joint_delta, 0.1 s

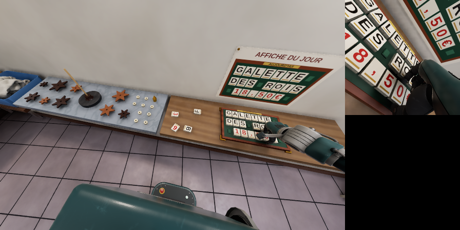R joints 85 86 -113 114 34 -47 51, 462 -414 911, -1 -27 -96, 100 0 -1, 28, tips 15 17 124, 15 76 125, 7 44 65, -10 42 58, -22 42 53. Torso joints 755. Base. Camera 122 9 1465, 55 12 -82, 21 -98 0

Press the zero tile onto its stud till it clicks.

R511514515510523497479504t500498500i500505500m500500500r500499501l500500500 B500500500
